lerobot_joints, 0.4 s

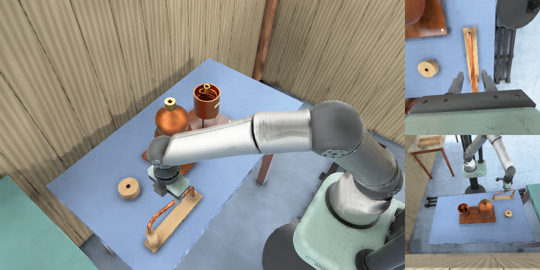R joints -57 37 -27 90 19 58 115, 481 350 907, -1 0 -100, -100 0 1, 42. Torso joints 460. Camera 178 600 1672, 38 -50 -78, -79 -61 1
{"j1.pos": -57.3, "j2.pos": 37.1, "j3.pos": -27.4, "j4.pos": 89.9, "j5.pos": 19.2, "j6.pos": 58.2, "j7.pos": 114.6, "grip.pos": 38, "t1.pos": 459.7}

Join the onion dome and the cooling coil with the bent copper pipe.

{"j1.pos": -57.2, "j2.pos": 37.4, "j3.pos": -27.2, "j4.pos": 90.3, "j5.pos": 19.5, "j6.pos": 57.4, "j7.pos": 114.3, "grip.pos": 38, "t1.pos": 459.6}
